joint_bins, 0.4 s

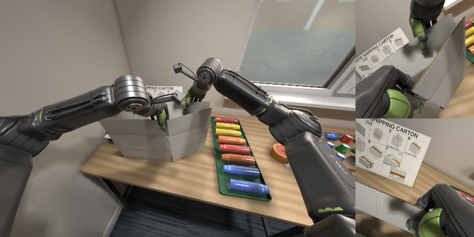R joints 87 29 -64 89 68 -90 74, 565 -77 306, -13 35 -93, 96 -19 -21, 0, tips 16 37 122, 21 49 124, 4 50 125, -13 50 123, -28 49 109. L joints 92 28 -71 115 65 -90 74, 457 14 309, -1 -14 -99, -98 19 -2, 12, tips 15 -37 124, 21 -63 126, 4 -66 126, -12 -63 122, -28 -57 110. Torso joints 416. Base. Head -5 38. Camera 110 -8 618, 79 -6 -62, -8 -100 0

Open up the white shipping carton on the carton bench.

136 88 122 54 113 141 113 0 128 128 128 128 128 128 128 128 128 128 128 128 128 128 128 130 120 129 130 133 124 131 15 128 125 128 128 130 128 128 128 127 128 128 128 127 127 128 128 128 128 128 128 128
